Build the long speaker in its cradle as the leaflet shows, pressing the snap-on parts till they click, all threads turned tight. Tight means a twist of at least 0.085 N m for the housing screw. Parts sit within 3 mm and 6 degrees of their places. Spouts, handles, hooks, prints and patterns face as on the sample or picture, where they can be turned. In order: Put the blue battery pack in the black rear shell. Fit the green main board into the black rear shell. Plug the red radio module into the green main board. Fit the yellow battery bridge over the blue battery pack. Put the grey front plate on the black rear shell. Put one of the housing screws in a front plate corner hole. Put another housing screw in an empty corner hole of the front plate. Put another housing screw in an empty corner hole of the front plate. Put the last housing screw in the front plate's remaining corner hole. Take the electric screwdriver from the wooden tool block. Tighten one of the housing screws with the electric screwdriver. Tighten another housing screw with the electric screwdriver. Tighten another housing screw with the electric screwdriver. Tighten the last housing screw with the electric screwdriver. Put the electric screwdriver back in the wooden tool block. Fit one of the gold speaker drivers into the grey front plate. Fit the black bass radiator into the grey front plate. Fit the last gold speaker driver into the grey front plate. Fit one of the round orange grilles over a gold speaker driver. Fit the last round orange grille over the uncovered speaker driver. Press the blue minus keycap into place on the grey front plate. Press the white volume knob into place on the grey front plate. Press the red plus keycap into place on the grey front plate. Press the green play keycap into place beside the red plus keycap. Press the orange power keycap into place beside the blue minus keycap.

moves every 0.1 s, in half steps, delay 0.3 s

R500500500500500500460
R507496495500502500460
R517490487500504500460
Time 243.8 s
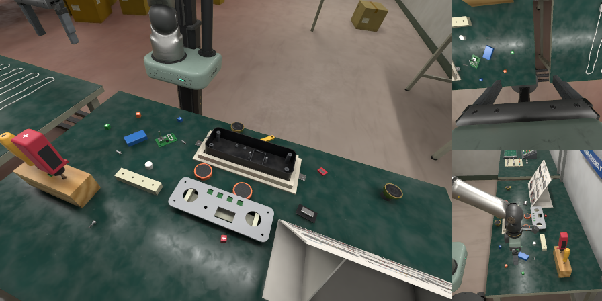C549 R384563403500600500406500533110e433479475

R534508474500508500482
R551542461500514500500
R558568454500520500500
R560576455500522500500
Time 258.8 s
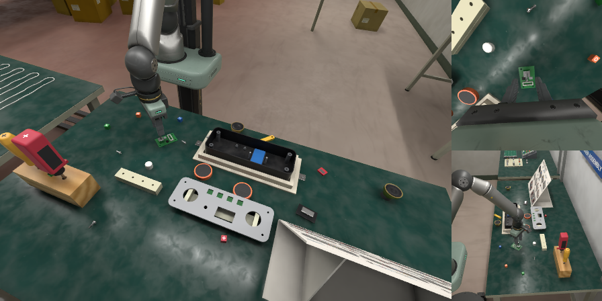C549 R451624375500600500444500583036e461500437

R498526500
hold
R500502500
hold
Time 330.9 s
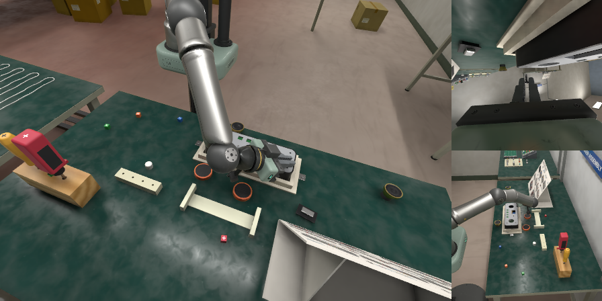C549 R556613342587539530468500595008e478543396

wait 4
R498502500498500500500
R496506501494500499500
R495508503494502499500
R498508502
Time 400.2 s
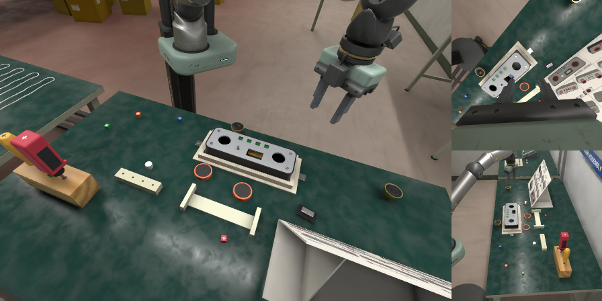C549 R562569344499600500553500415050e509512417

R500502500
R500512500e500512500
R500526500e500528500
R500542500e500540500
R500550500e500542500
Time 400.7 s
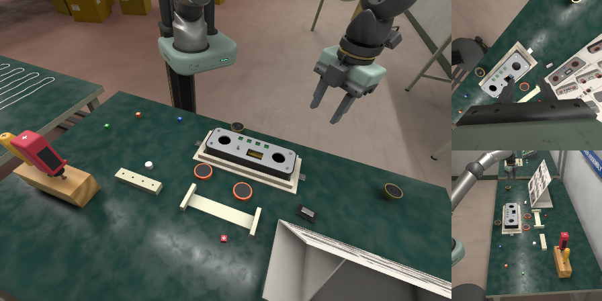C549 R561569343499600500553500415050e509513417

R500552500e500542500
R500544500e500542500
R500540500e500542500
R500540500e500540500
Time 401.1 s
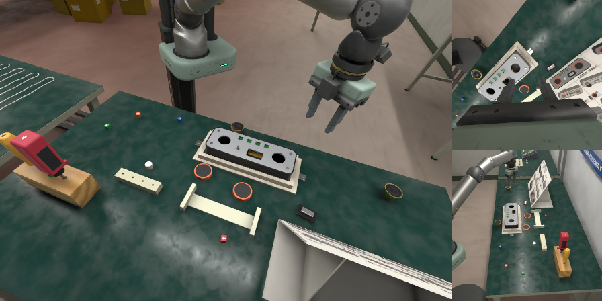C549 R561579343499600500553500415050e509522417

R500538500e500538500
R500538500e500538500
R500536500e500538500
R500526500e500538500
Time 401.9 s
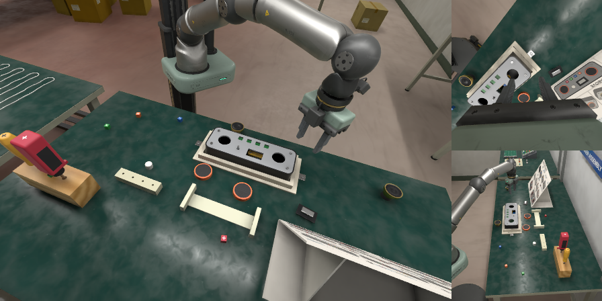C549 R561595344499600500553500415050e509538417

hold
R514486503500508498520
R531474508503520495500
R557486519506536489500
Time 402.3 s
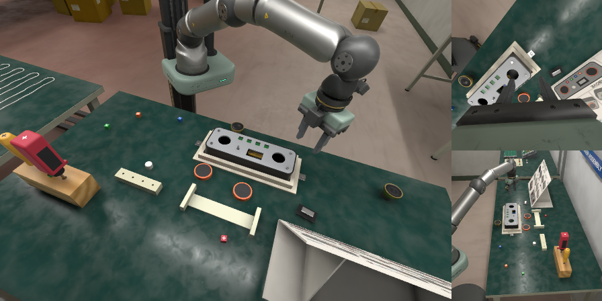C549 R561595343499600500553500415050e509538417

R576508527505550485500
R587522525504556480500
R586524519504558480500
R586526509502558480500
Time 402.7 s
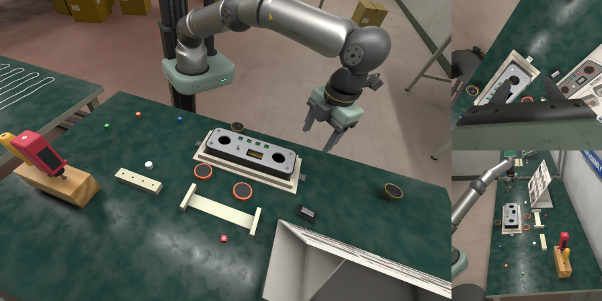C549 R570592346506600502535500406070e514542418

R589526503498560479500
R588526499496560479500
R588530497494558480500
R586544499491558482500
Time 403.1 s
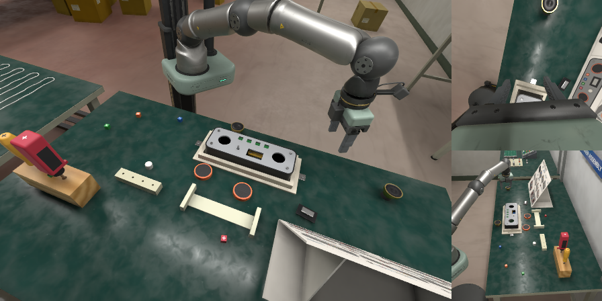C549 R590597350520598498491500400070e519545420

R578554499491556482500
R554564496491548486500
R529564496492538490500
R511544496495522495500
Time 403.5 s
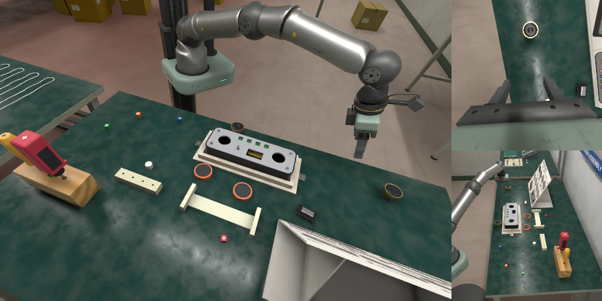C549 R608606350530594482449500414070e528550425

R502524498
R498510500
hold
hold
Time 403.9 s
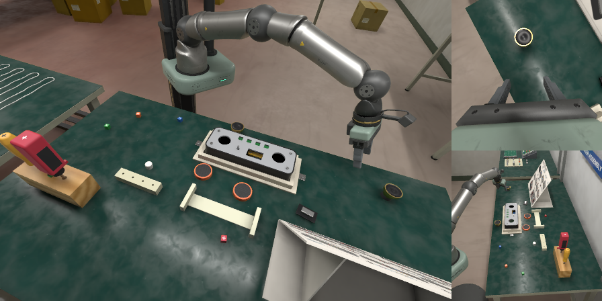C549 R614617350530591471430500428070e531551428

hold
hold
R518504483490500490500
R535510466478500477500
R548514454468500467500
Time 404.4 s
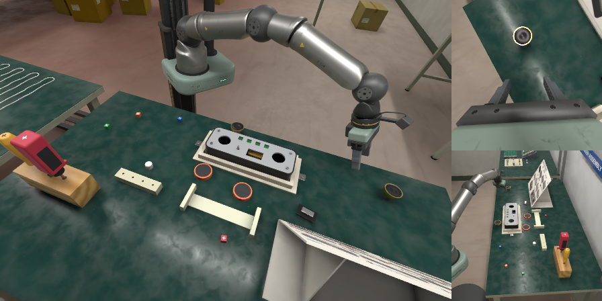C549 R614618350530591471431500428070e531551428

R553510447459500457500
R558510444454500454500
R558512444456500457500
R552520451469498469500
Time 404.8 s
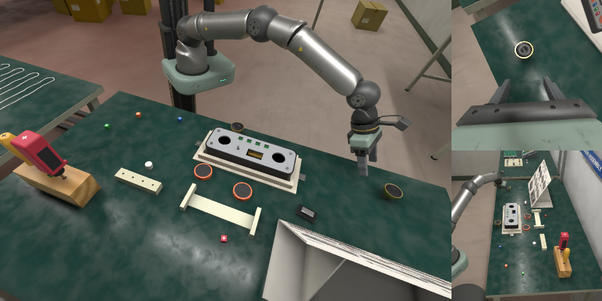C549 R622619342546577456431500428070e531552428

R543524459485500485500
R526524472493500493500
R514520491
R503510495
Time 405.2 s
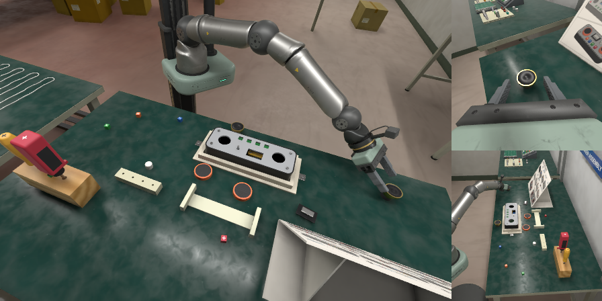C549 R634623331563549440431500428070e535570425

hold
hold
hold
R500500500500500500460
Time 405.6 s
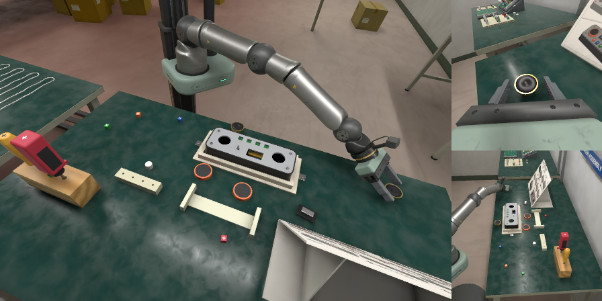C549 R637626329564546439431500428070e535578425

R500500500500500500460
R500500500500500500460
R500500500500500500490
R498488502500500500490
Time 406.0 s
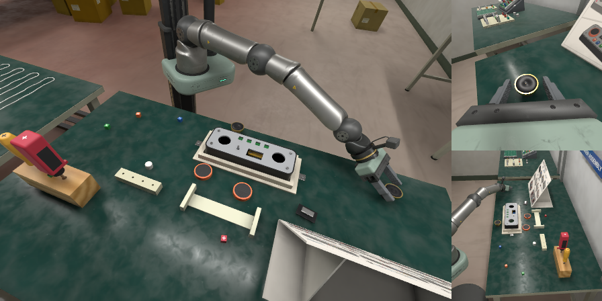C549 R637626329564546439431500428049e535578425

R491468506500500500490
R477460516
R457472530
R445484540500502500500
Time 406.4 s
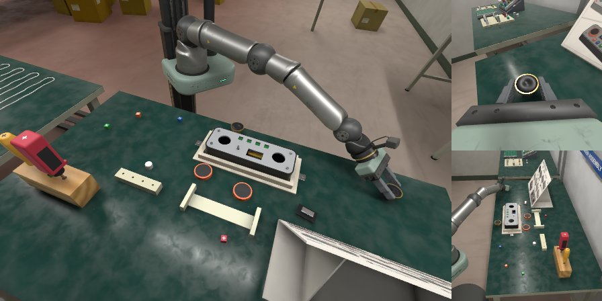C549 R636625329564546439431500428048e535572425

R433490550
R423500558502502502500
R415504561502504502500
R414506563
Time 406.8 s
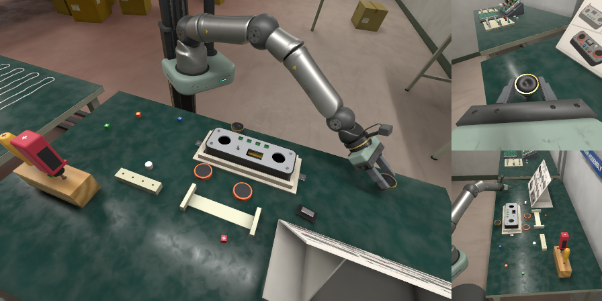C549 R627619336564546438430500428048e530548429

R414508563500502500500
R415510561500502500500
R426518553
R443526542
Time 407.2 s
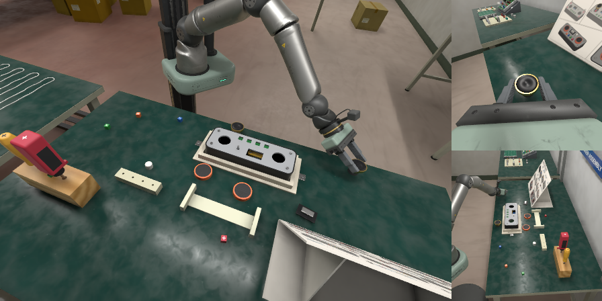C549 R608619349562546437429500430048e524530435

R467528524502502500500
R488520508
R498516502
R500510500
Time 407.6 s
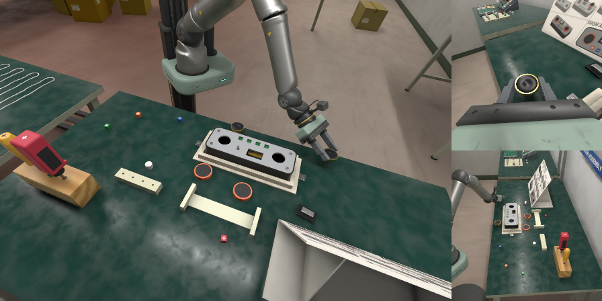C549 R593623360562546437428500430048e520524437

R500506500
hold
R500502500
hold
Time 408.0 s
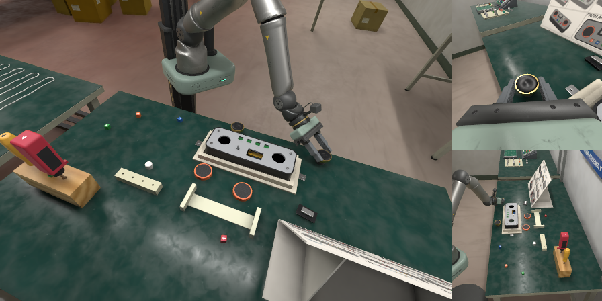C549 R593626360561547436428500431048e521525437

hold
R500502500500500500520
hold
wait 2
R500494500
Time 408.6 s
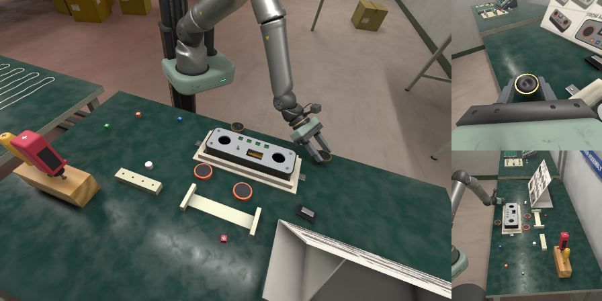C549 R592626360561546436428500431065e521526437

R500476500502500502500
R500462500507498507500
R500468502520496524500
R497482504533496539500
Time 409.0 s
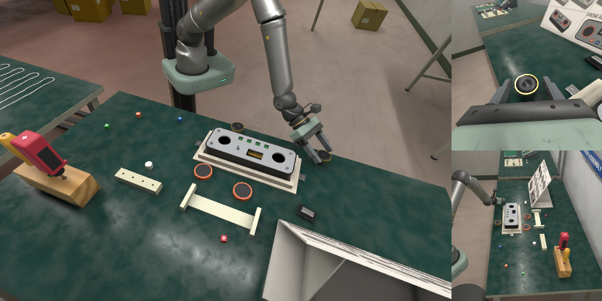C549 R592624360561547436428500431068e520524438

R495486507538494546500
R493486505540494547500
R493488505540492547500
R497492505542492545500
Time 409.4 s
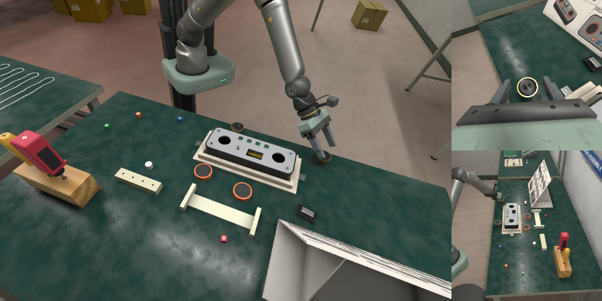C549 R592619361548573451431497428068e516518440

R498496500542492543500
R502500498539492540500
R503504496534494533500
R502508498527494528500
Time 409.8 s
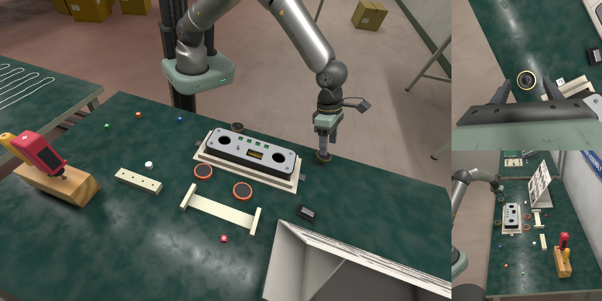C549 R591617361521595479437497423068e518528432

R500512498517496518500
R502514500507498507500
R500510500
hold
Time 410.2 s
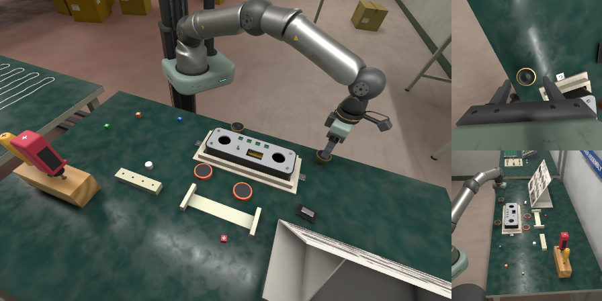C549 R592619361501600499440500420068e527550424

hold
hold
hold
R500512502
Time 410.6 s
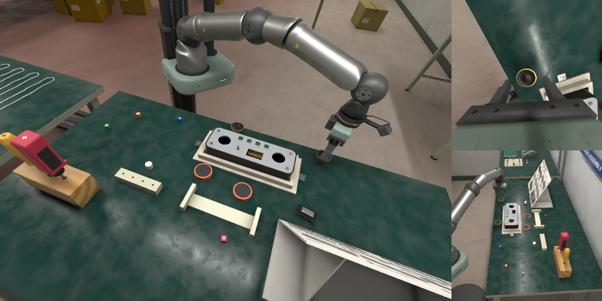C549 R592620361500600499441500420068e528552424

R500526502
R500528502502500500500
R500524502
R500518500
R500514500
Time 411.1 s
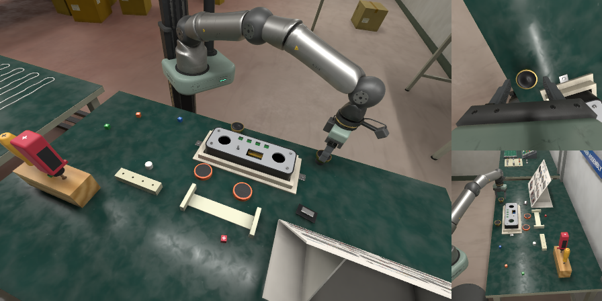C549 R592624361500600500441500420068e528553424

hold
hold
hold
R500500500500500500460
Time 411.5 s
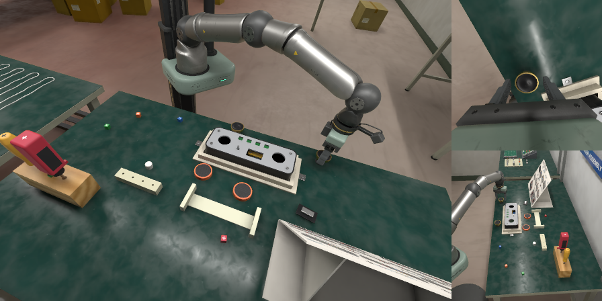C549 R592627361500600500441500420068e528554423

R500500500500500500460
R500500500500500500460
R500500500500500500490
R498488500500500500490
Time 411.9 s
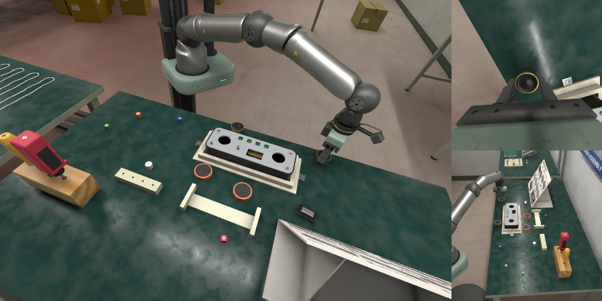C549 R592627361500600500441500420049e528554423

R498466500500500500490
R486440497
R467424491
R440426486
R418446482
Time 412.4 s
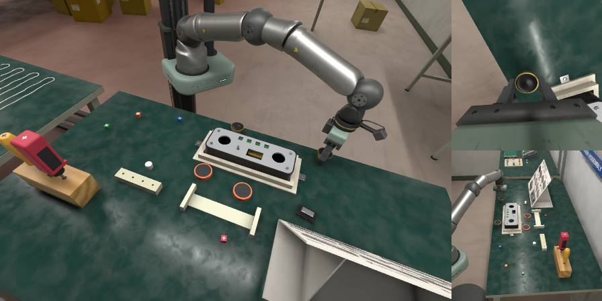C549 R591620361500600500441500420049e527550424

R404466479500498500500
R400480478
R398486478
R398494478
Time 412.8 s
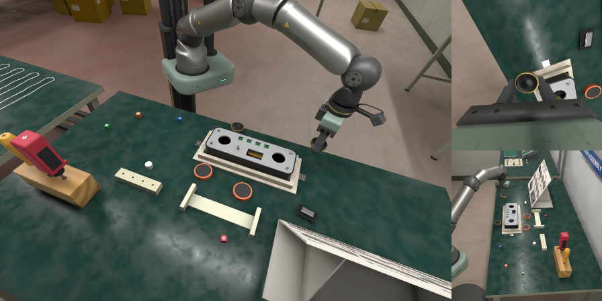C549 R571608356501600500441500419049e516534424

R416512481
R447540488
R476550495
R492538498
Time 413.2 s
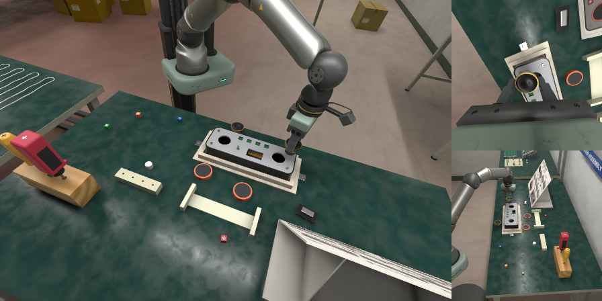C549 R552609352501600500441500419049e504524424

R498520500
R502508500500498500500
hold
hold
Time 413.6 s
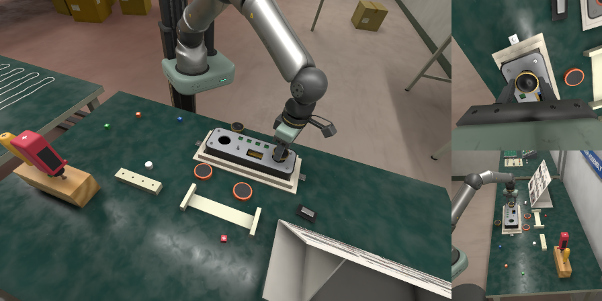C549 R550616351500600500441500419049e503526422

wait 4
R498502500
R498506500
R500508500
R500508500
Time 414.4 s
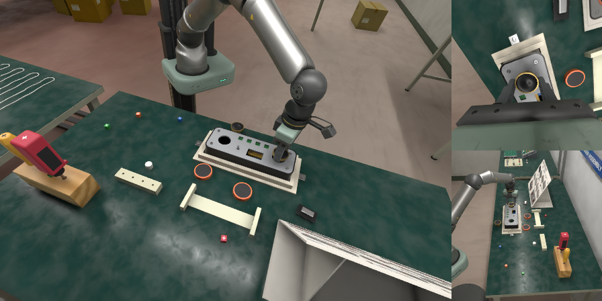C549 R550616351500600500442500419049e503526422

R500508500
R500510500
R500510500
R500510500
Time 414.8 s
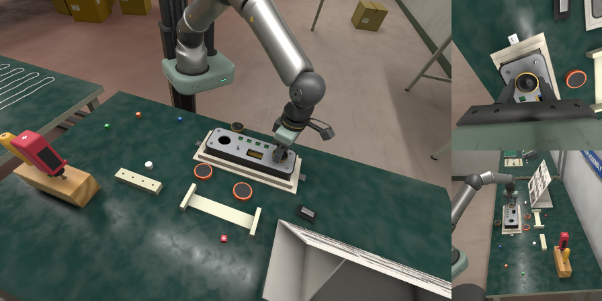C549 R550618351500600500442500419049e503527422

R500510500
R500512500
R500518500
R500522500
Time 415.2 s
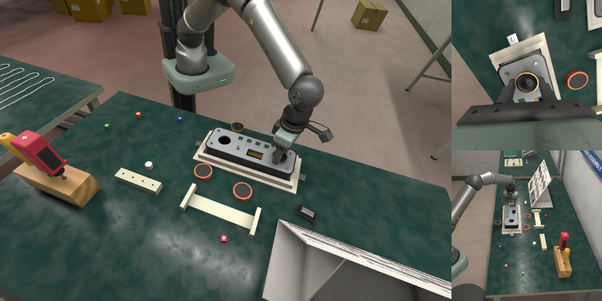C549 R550619351501600500442500419049e503527422

R500526500
R500530500
R500532500
R500530500
R500520500
R500510500
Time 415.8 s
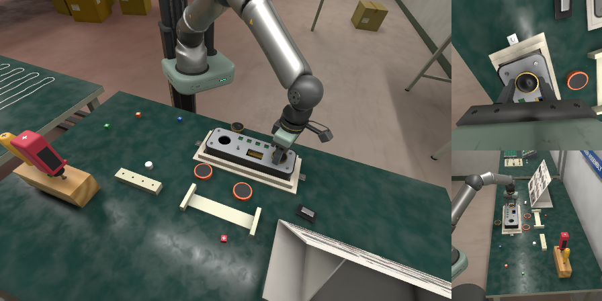C549 R550619351501600499442500419049e504527421

R500506500
R500502500
hold
hold
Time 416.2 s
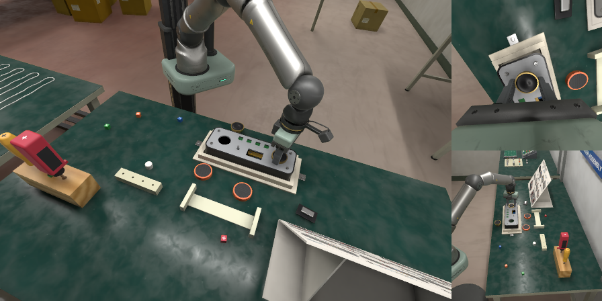C549 R550619351501600500442500419049e503527422

R500504500500500500510
hold
hold
hold
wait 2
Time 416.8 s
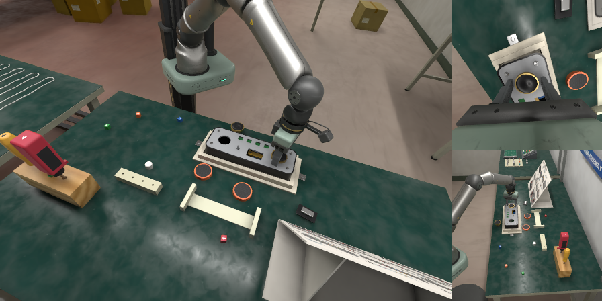C549 R550620351500600500442500419059e503527421

R500498500
R500496500
R500492500
R500490502
R500490502
R500492500
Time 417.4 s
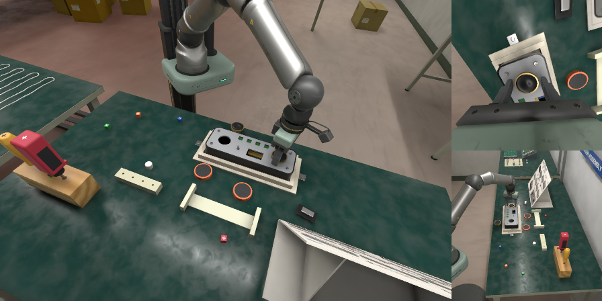C549 R550619351500600500442500419059e503527422

R500494500
hold
hold
hold
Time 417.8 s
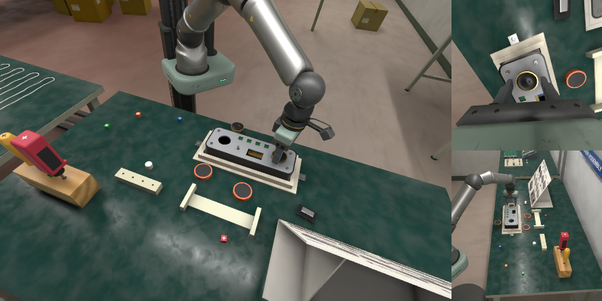C549 R550617351500600500442500419059e503526422

R500500500500500500479
hold
hold
hold
R500502498
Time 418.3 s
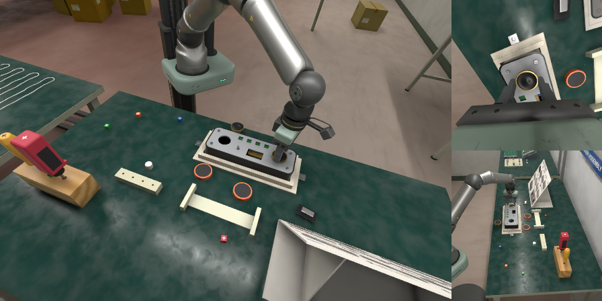C549 R550617351500600500442500419038e503526422

R500508498
R498510500
R498514500
R498518500
R500522500
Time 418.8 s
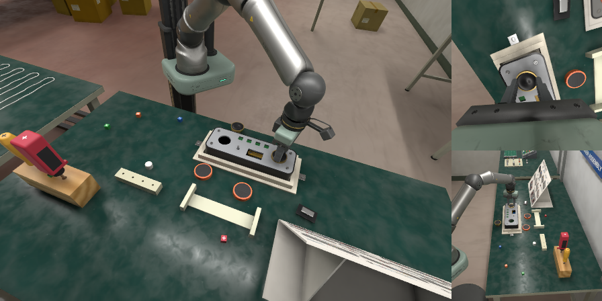C549 R550617351501600500442500419038e503526422

R500526500
R500530500
R498534500
R498540502
R498542502
R498540500502500502500
R498532500
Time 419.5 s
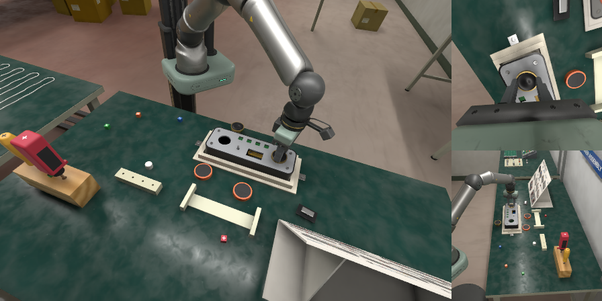C549 R550617351501600499442500419038e503527422

R498518500
R498508500
R498502500
R498500500
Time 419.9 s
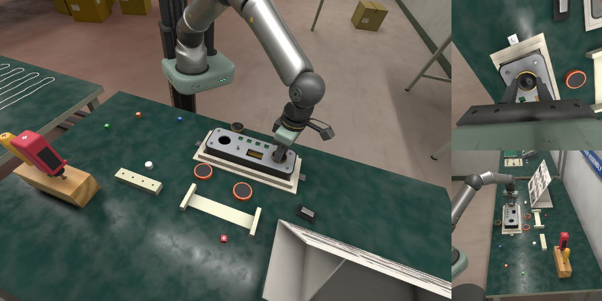C549 R550618351500600500442500419038e503527422

hold
R500500500
hold
hold
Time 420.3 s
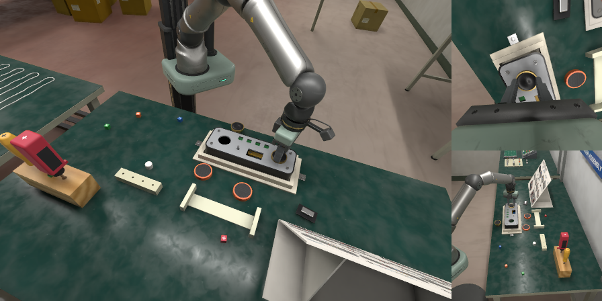C549 R550617351500600500442500419038e503527422

R504484491498500498500
R507470477495498493500
R514472448491496486500
R522484419486496479500
R525498403483496474500
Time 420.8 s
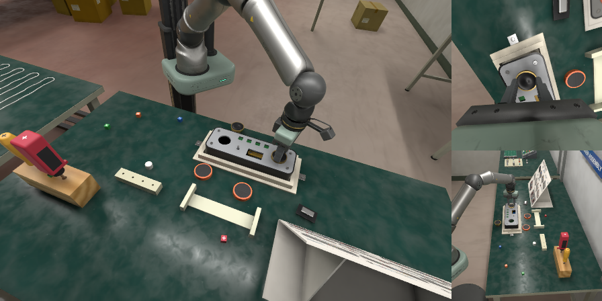C549 R550615350501600499442500418038e503526422

R526508401481494474500
R527522403481494474500
R526534411483494474500
R519544436486496479500
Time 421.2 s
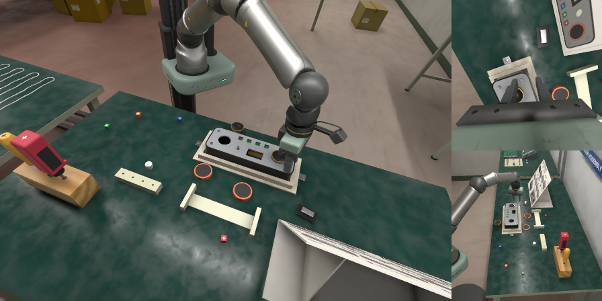C549 R555612332518598489445500417038e500536414

R509548463491498484500
R507534487
R501520496496500497500
R502508500
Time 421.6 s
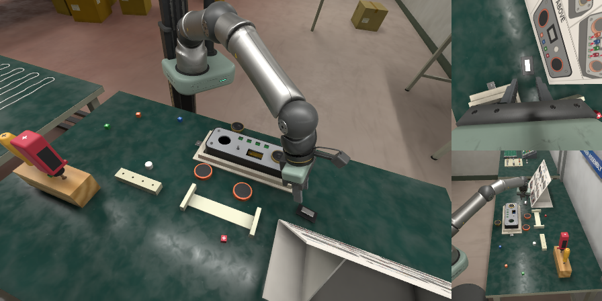C549 R560620316534592480448500414038e498549406

hold
hold
hold
hold
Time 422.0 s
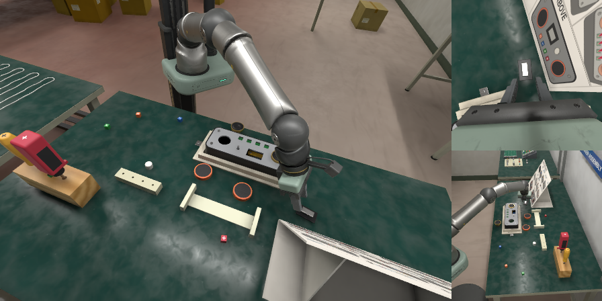C549 R560624315536591478448500414038e497550406

R516510493497498495500
R532520484496498491500
R534530482496500491500
R527530485496500491500
R518524491
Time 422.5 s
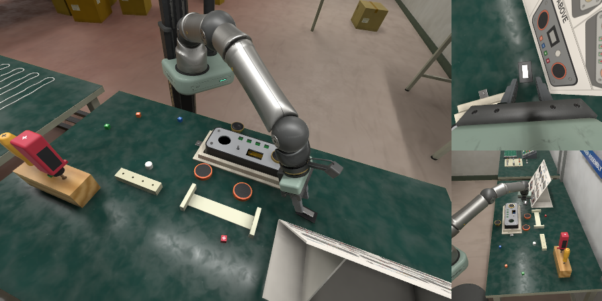C549 R565627313540589476449500414038e498554405

R509518494498500498500
hold
R500504500
hold
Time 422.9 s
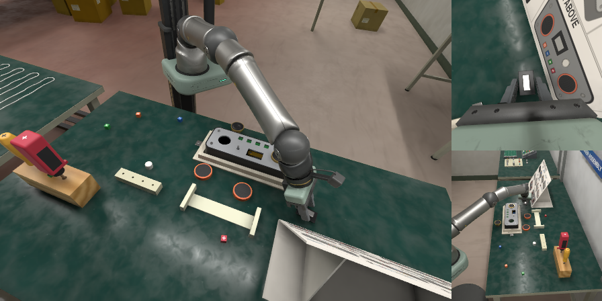C549 R568631311543587475449500414038e500560403

hold
hold
R498500500500500500462
hold
